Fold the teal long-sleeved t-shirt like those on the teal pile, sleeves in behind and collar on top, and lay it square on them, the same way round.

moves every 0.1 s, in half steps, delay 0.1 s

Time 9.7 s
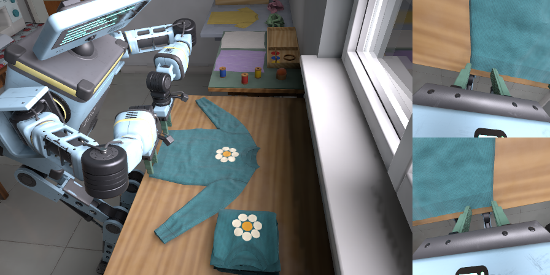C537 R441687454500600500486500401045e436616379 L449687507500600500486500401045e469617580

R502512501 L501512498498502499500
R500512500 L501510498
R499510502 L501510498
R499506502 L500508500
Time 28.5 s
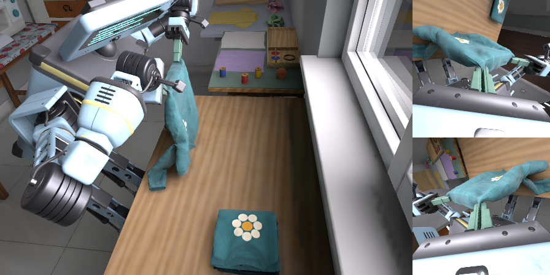C537 R462610454511569571490572432004e423603353 L468610499490569428491428432004e469603609

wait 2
R497498501501498503500 L497498501501502503500
R493494501502498505500 L493494501500502504500
R488488503502496510500 L488488503502504510500
R482484505502494514500 L481484507502506514500
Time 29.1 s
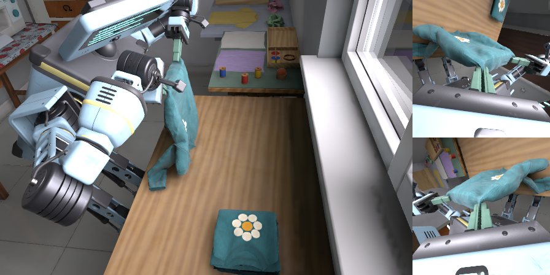C537 R461609455508569572489572432004e424603353 L467609500487569429492428431004e469603608

R477484507502490519500 L477484507502508519500
R471486506503490521500 L472486507502510523500
R469492505502490523500 L470492508504510524500
R469496505502490523500 L466496506505510522500
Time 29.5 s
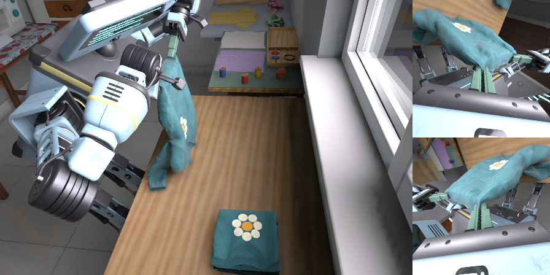C537 R455606456493568573483571432004e427603355 L461606501472567432498428430004e471604607

R468498507502490523500 L467500504505510522500
R466500506501490525500 L467500504505510522500
R470502503501490522500 L471500504506510520500e505500494
R474502503500492518500 L474502503505508518500e504502497
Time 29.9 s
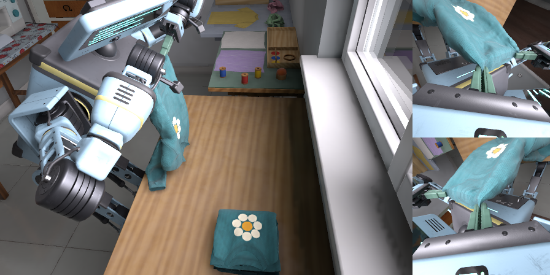C537 R448606457475564573475568431004e429604356 L454606502456564437505431427004e472605605

R481500502501494512500 L481502502503506512500
R488500501501496507500 L488502501
L496500500501502503500
R497502501
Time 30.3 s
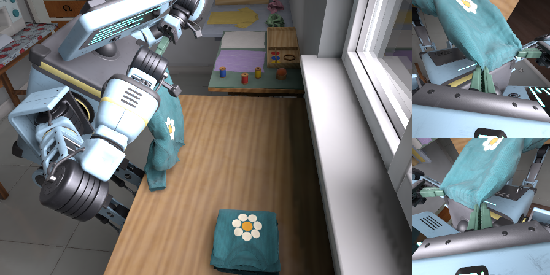C537 R444606457467561572473567431004e430605356 L450606502449561440507433426004e473606604

hold
hold
hold
hold
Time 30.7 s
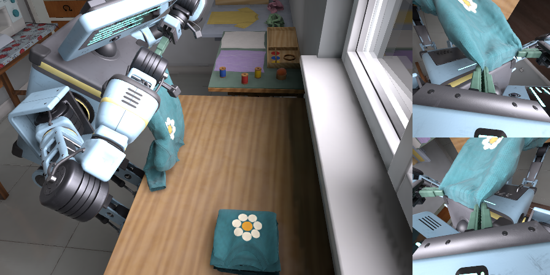C537 R444606458467561572473567431004e430605356 L450606502448561440507433426004e473606604

hold
hold
hold
hold
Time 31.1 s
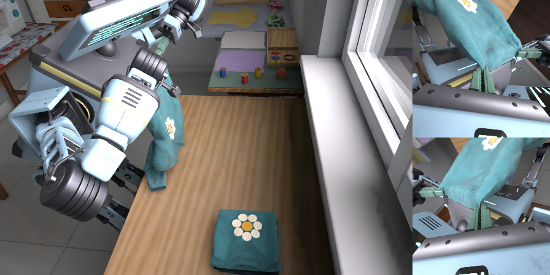C537 R444606458467561572473567431004e430605356 L450606502448561440507433426004e473606604

hold
hold
hold
hold
